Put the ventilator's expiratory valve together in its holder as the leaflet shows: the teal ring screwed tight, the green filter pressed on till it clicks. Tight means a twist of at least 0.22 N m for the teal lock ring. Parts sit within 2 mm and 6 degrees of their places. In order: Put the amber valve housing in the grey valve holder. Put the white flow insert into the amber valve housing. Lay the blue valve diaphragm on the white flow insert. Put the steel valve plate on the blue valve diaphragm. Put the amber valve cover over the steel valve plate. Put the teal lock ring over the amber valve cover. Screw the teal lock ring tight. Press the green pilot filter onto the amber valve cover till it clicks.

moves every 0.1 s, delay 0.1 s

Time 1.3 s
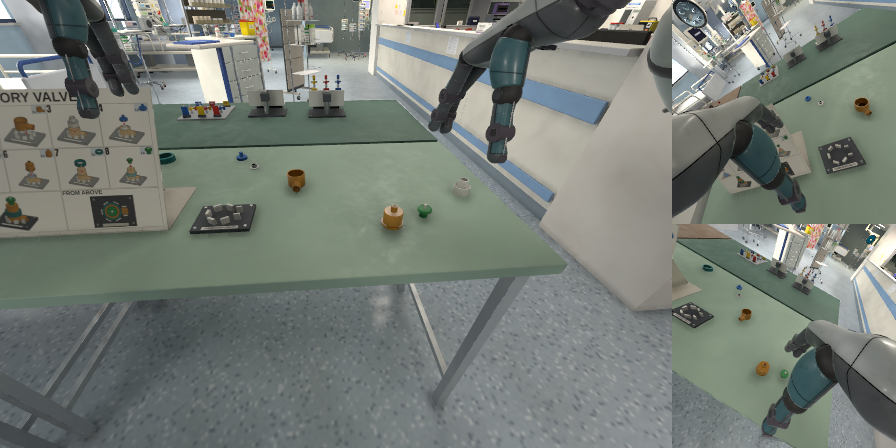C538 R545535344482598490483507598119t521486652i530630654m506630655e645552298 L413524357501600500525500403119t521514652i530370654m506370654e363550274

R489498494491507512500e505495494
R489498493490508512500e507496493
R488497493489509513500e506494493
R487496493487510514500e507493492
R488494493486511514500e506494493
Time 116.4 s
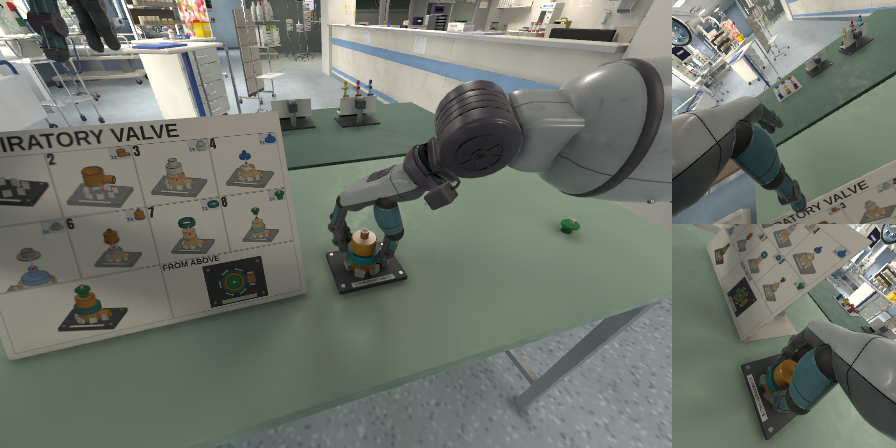C538 R510582334500600499429500571049t520522653i534592655m509592654e644528299 L413507357500600500525500403119t521514652i530370654m506370654e359527269

R499501499501542499500
R499501499501544499500t505524495e463488533
R498501499501546499500
R498501499501550498500e445482543
R498501499500550498500e439479541 Le500500500
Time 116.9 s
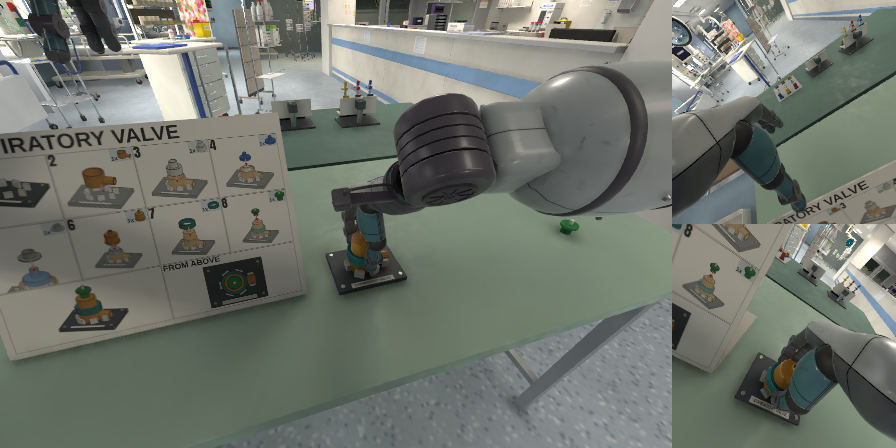C538 R510583334498600499503501600049t520522653i534593655m509592654e626523315 L413508357500600500525500403119t521514652i530370654m506370654e359527269

R498500499500543498500e444467529
R499500499500533498500e456462517
R500500499500519497500t510523496m499487497
Re486489505
R501500498500502499500t514523496
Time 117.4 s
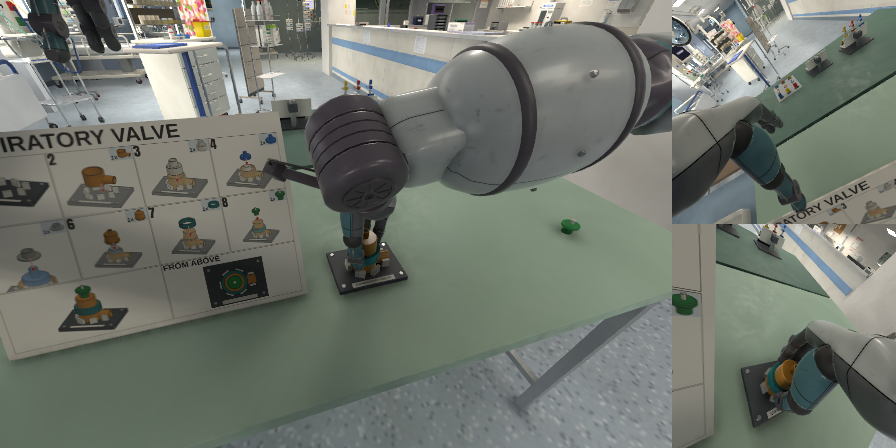C538 R510583335499600500547500588049t514524652i535592655m510595654e610511323 L413508357500600500525500403119t521514652i530370654m506370654e359527269

hold
Rt515523496m498486496
Rt511516498i498491499m499490498
Rt503505500i499497500m500497500
Rt499500500i500501500m501500500
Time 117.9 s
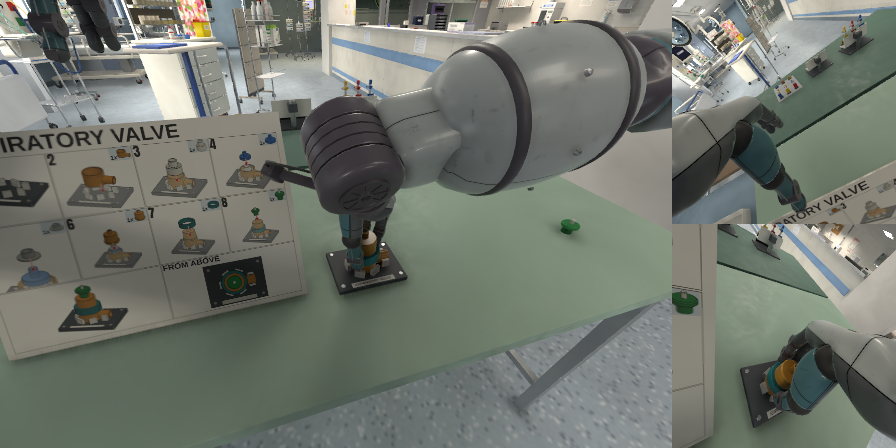C538 R510583334500600501547500588050t515523653i535593655m510595655e610511323 L413508357500600500525500403119t521514652i530370654m506370654e359527269

Rt499499500m500501500
Rt500499500
Ri500501500m500501500
R500500500t501497500i500503500m500503500
Rt503492500i499508499m500507499
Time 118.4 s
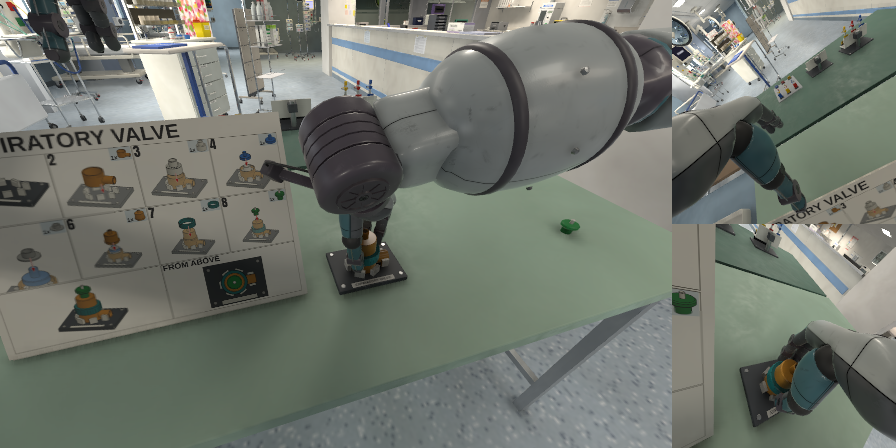C538 R510583334500600500548500588056t515520653i535597655m510598655e609511323 L413508357500600500525500403119t521514652i530370654m506370654e359527269

Rt505493500m499506499
Rt505495501i499504500m499503500
Ri499500500m499499500
Rt502500500
R500498500
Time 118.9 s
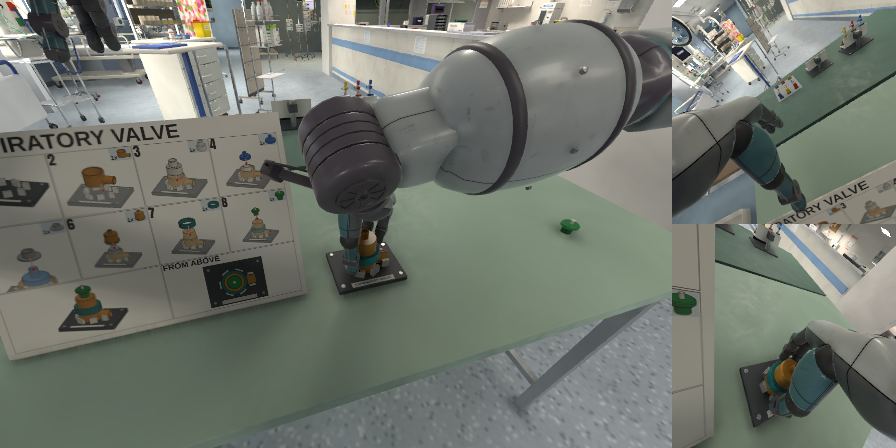C538 R510583334500600500549500587067t520514653i534602654m509602654e609511323 L413508357500600500525500403119t521514652i530370654m506370654e359527269

R500491500
R500484500t501500500
R500480500e501487495
R500480500
R499479500
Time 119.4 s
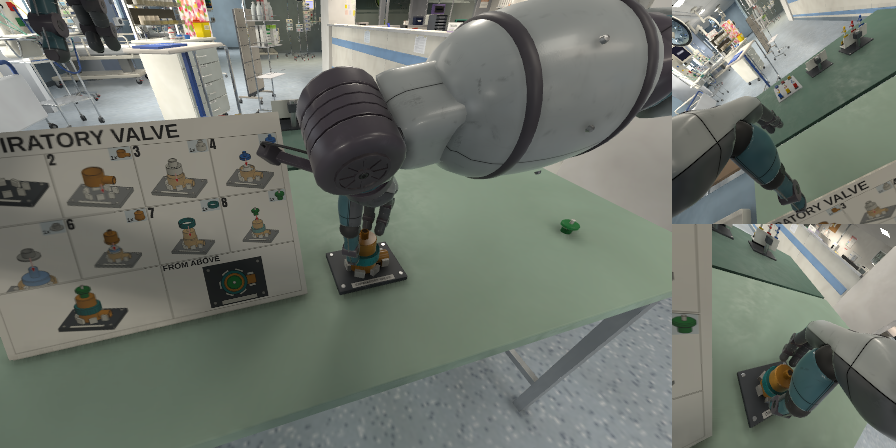C538 R510575334500600501548500587066t521515653i534601654m509602654e610507321 L413508357500600500525500403119t521514652i530370654m506370654e359527269

R500480500
R500480500
R501481500
R505484501
R513487503e515497490
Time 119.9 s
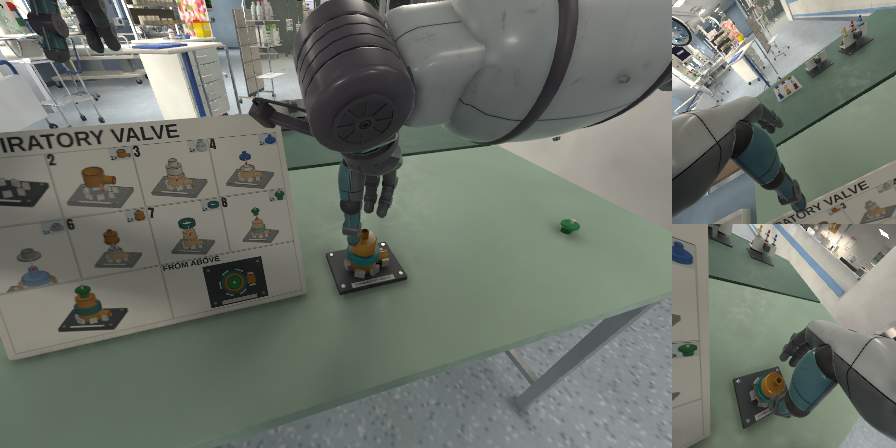C538 R511565334500600500548500587066t521515653i534601654m509602654e612503319 L413508357500600500525500403119t521514652i530370654m506370654e359527269

R526491506500498500500e531503482
R539494509499495500500e546512473
R552497512499493500500e560521462
R561499514500492500500e565527452
R564500514501491500500
